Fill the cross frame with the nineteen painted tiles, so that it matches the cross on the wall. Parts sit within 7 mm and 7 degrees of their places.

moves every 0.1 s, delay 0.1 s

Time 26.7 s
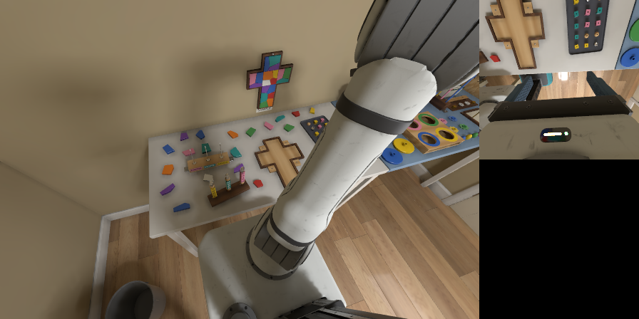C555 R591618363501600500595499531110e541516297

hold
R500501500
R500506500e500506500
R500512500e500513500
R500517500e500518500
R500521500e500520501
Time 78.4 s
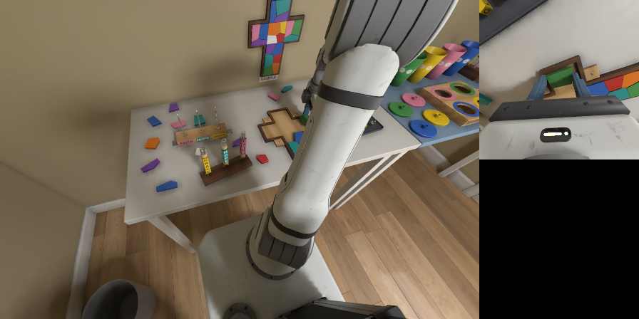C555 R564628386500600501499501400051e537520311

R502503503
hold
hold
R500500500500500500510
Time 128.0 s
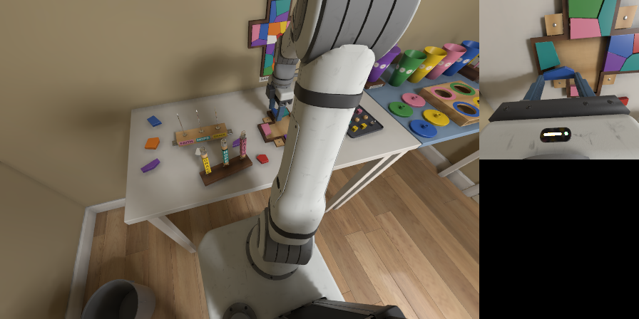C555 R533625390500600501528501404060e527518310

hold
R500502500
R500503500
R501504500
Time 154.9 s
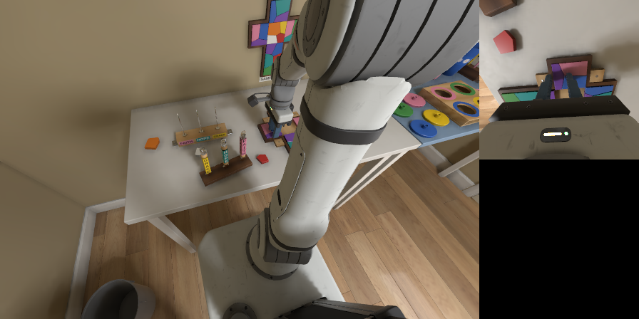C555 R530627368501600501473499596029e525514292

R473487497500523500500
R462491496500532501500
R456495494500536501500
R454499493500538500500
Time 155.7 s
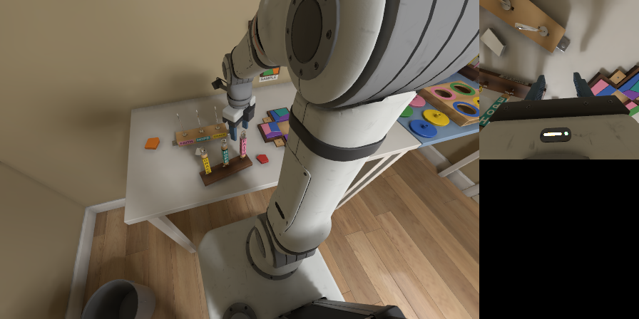C555 R497622362501600501563498577057e521513287

R457500480499538501500
R459500478500539501500
R460501476500538501500
R464502477500535501500
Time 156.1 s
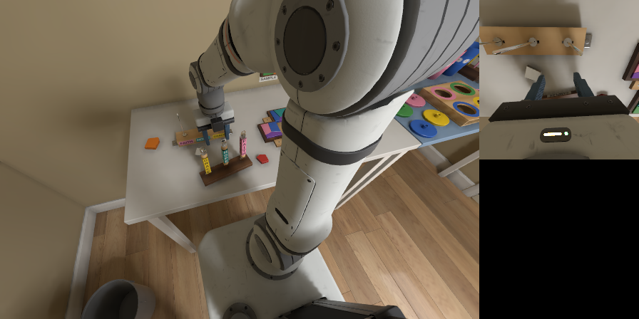C555 R478622353501600501595499530057e519513285

R469504480500530501500
R479506487499520501500
R489507494499510501500
R496505498
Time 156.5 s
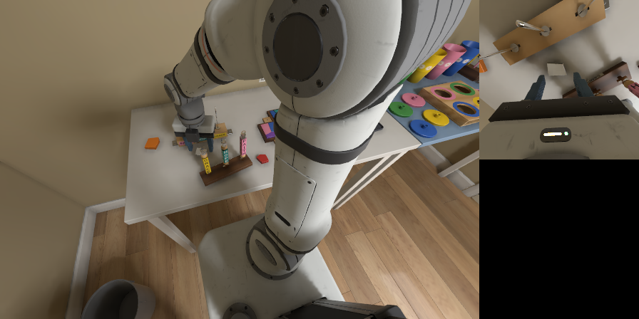C555 R467624346500600501600500493057e517513286

R500502499500501500500
hold
hold
R500507500
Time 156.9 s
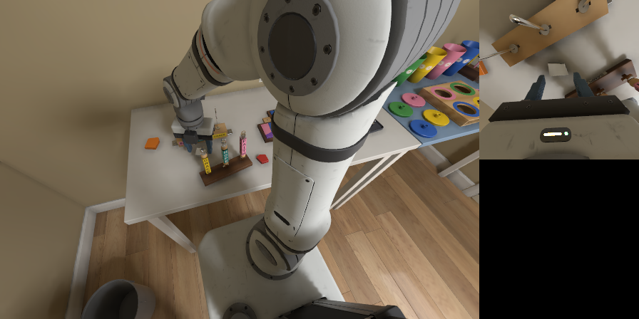C555 R466625345500600501600500491057e516513286

R500514500
R500514500
R500509500
hold
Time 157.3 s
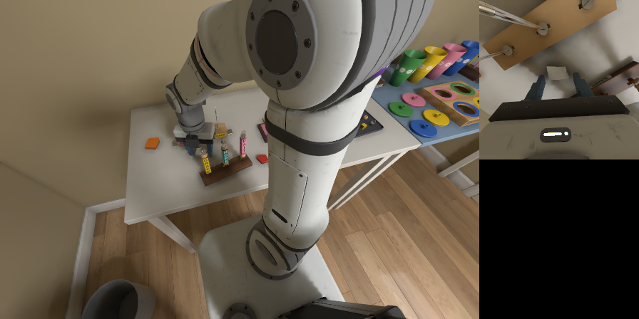C555 R466630345500600501600500491057e514514288

hold
R500500500500500500479
hold
hold
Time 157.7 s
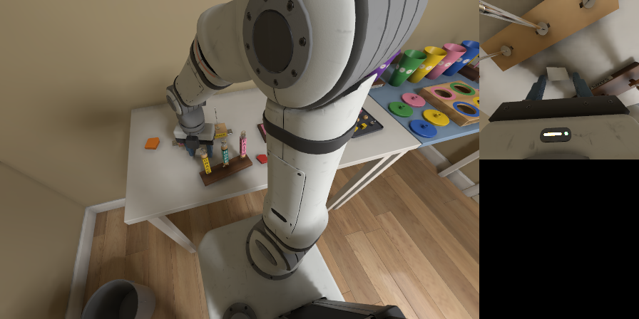C555 R466631345500600501600500491050e514514289

hold
hold
hold
R500500500500500500493
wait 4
R500495500
R502489501
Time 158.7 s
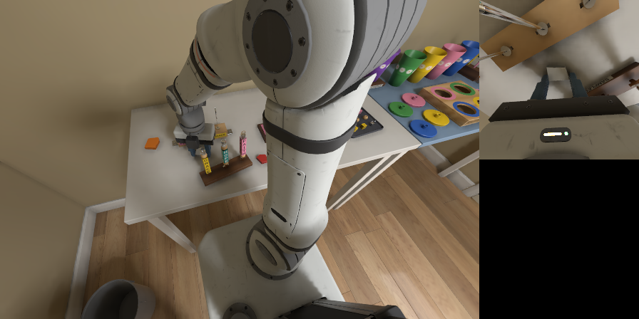C555 R466631345500600501600500491042e513514289

R512480506
R524474513
R537479519
R547489524
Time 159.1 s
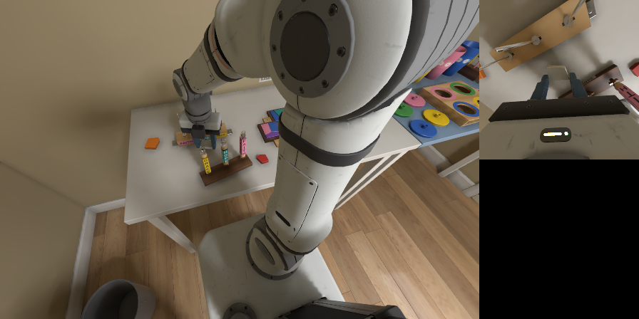C555 R473622349499600501600501491042e518513285

R552496526
R554499526501499499500
R555500523501494499500
R556501520500490499500
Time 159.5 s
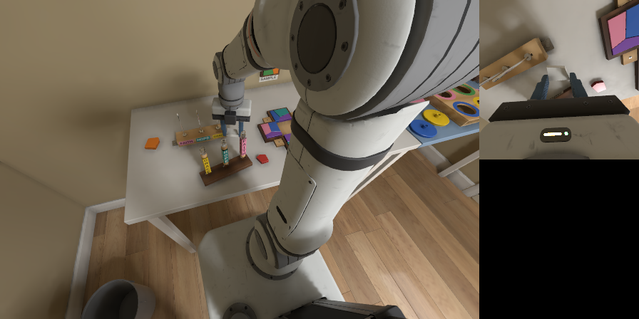C555 R496620360499600501600501493042e522513284

R557502517500488499500
R558503514500488499500
R558503511501488499500
R558504509501488499500
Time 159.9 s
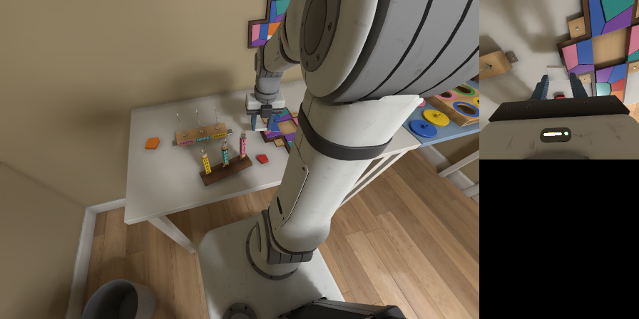C555 R521621367499600500599501510042e524513287

R554506507500488499500
R547508506500490499500
R530510504500493499500
R515509502
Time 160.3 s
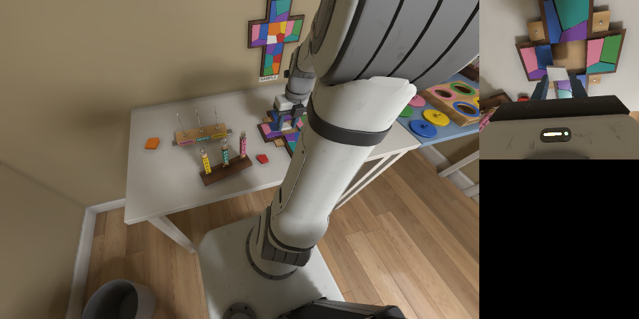C555 R542623370499600501597500525042e527514292

R505506501
R501502500
hold
hold
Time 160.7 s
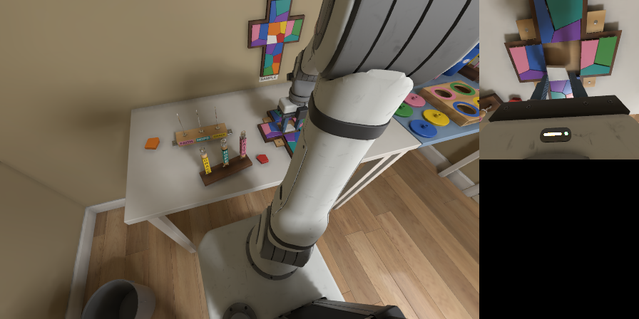C555 R545625370500600501596500527042e528514294

R500501501
R499503501
R499504501
R499504500
R500505500
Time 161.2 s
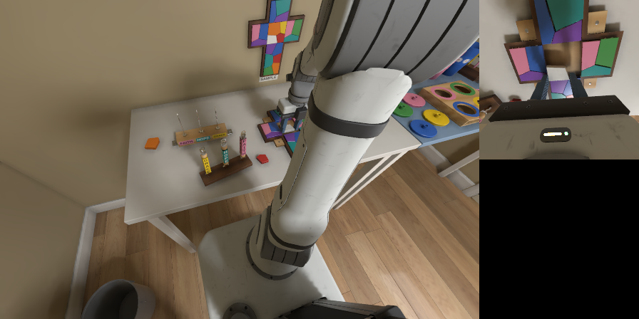C555 R544626371500600501596500527042e529514295

R500505500
R499504499
R498502498
R498500497
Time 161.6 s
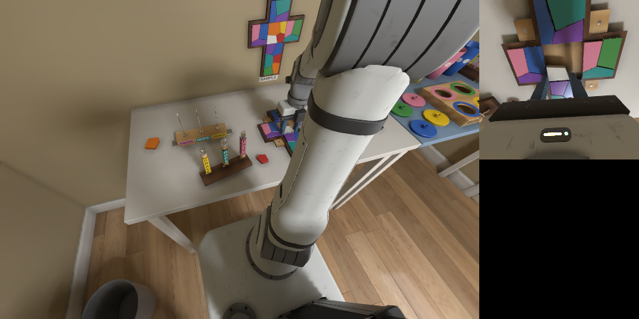C555 R544628370500600501596500527042e529515296

R499500497500499500500
R499500498
hold
hold
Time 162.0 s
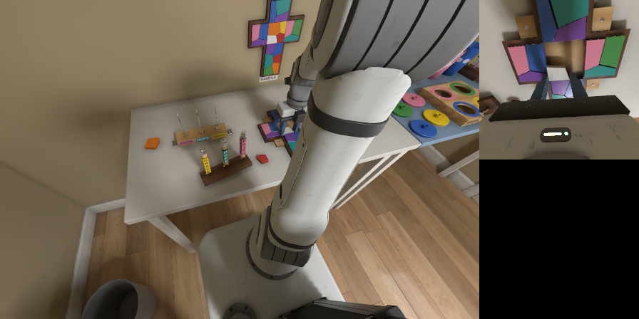C555 R543628369500600501596499528042e528514295

R499500499500500500510
R499500499500500500507
hold
hold
hold
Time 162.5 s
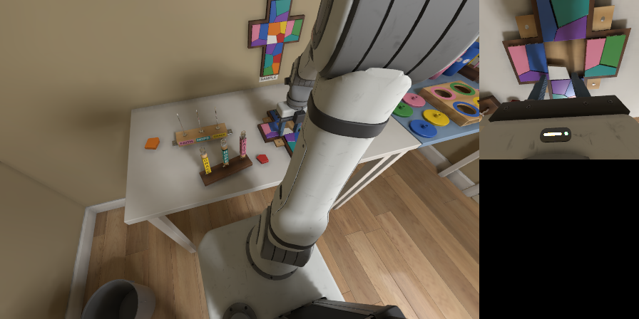C555 R543628369501600501596499528049e528514295

hold
R500497501
R501493501
R506489509500502500491
R515486523501504500500
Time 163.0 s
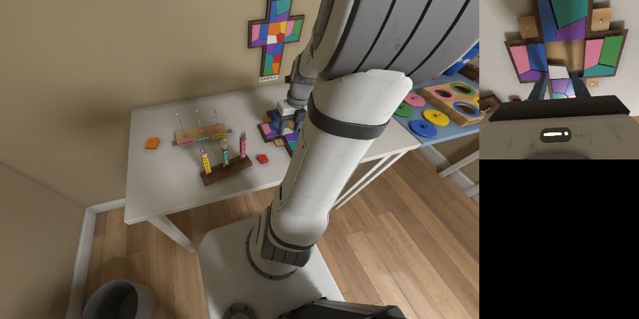C555 R544626370501600501596499527049e528514294

R524488536501506501500
R530493544502507501500
R533497549502508500500
R534499550502508500500
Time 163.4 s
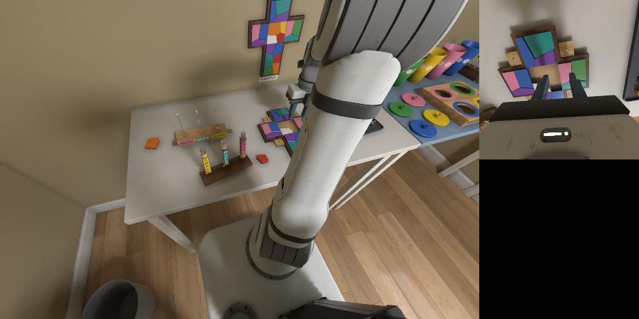C555 R555622386500600503598500518040e532517304

R534500550502508500500
R534501550503509500500
R533500550503509500500
R533500550503508500500
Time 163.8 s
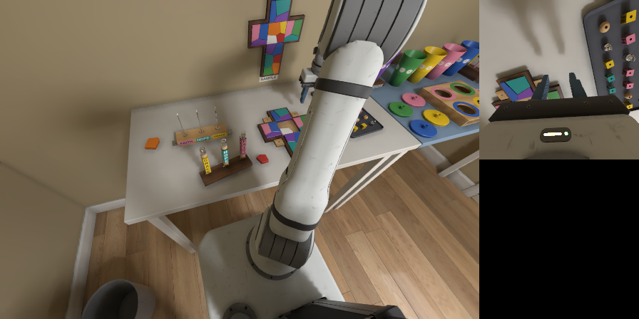C555 R569622408500600506600500505040e540525322

R534500550503508499500
R534500550503508499500
R534500550503508500500
R534500550502508500500
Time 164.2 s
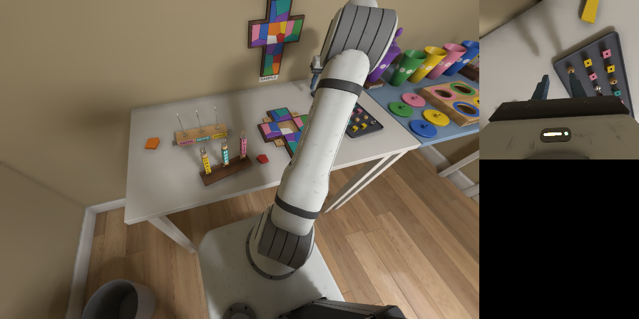C555 R584622430501600509600500493040e549538338

R531501546502508499500
R526503540502507499500
R522504532502505499500
R514506521502503499500
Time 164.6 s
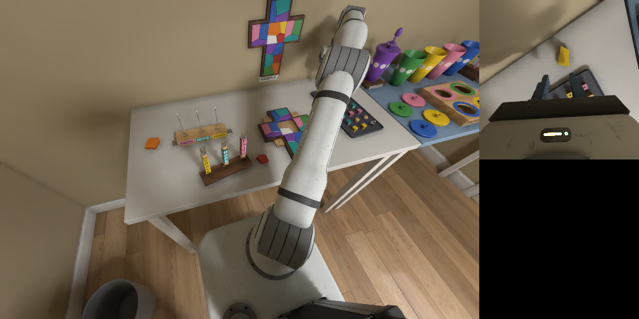C555 R597623449502599511598500482040e558561355

R506506510
R501502503
R501502501
hold
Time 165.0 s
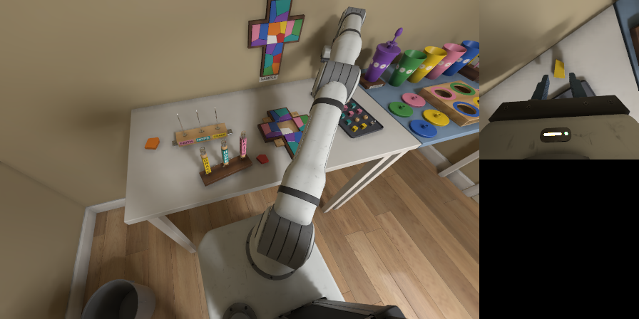C555 R600625453503599512598499480040e561572360

hold
R499506500
R499513500
R500513500
